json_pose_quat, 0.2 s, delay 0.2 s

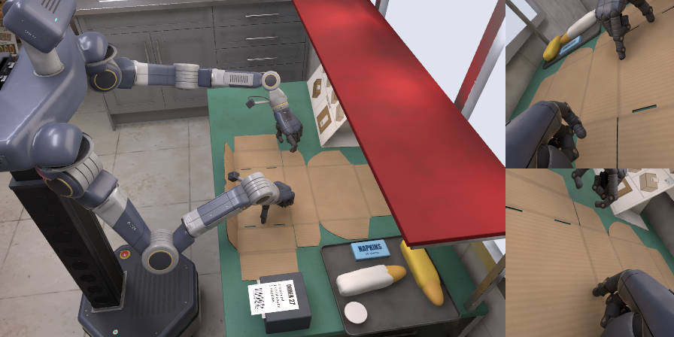R 571 -120 13, 1 0 -100, 67 74 1, 72, tips 17 -14 122, 15 104 124, 6 43 74, -10 40 67, -22 39 60. L 653 132 31, 5 -11 -99, -39 91 -12, 33, tips 15 -14 109, 16 -80 111, 6 -44 74, -10 -40 66, -21 -39 60. Base. Camera 424 -879 982, 7 69 -72, 99 -12 -1
{"right": {"position": [0.571, -0.120, 0.013], "rotation": [0.006, 0.362, 0.932, 0.002], "gripper": 0.072, "thumb": [0.017, -0.014, 0.122], "index": [0.015, 0.104, 0.124], "middle": [0.006, 0.043, 0.074], "ring": [-0.010, 0.040, 0.067], "little": [-0.022, 0.039, 0.060]}, "left": {"position": [0.653, 0.132, 0.031], "rotation": [0.012, -0.199, 0.978, -0.059], "gripper": 0.033, "thumb": [0.015, -0.014, 0.109], "index": [0.016, -0.080, 0.111], "middle": [0.006, -0.044, 0.074], "ring": [-0.010, -0.040, 0.066], "little": [-0.021, -0.039, 0.060]}, "base": [0.000, 0.000, 0.000]}

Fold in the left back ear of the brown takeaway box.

{"right": {"position": [0.568, -0.120, -0.006], "rotation": [-0.002, 0.358, 0.934, -0.001], "gripper": 0.057, "thumb": [0.014, -0.008, 0.123], "index": [0.017, 0.091, 0.127], "middle": [0.006, 0.044, 0.075], "ring": [-0.011, 0.040, 0.067], "little": [-0.022, 0.039, 0.059]}, "left": {"position": [0.657, 0.131, 0.027], "rotation": [0.011, -0.196, 0.979, -0.060], "thumb": [0.015, -0.013, 0.109], "ring": [-0.010, -0.040, 0.065], "little": [-0.021, -0.039, 0.059]}}
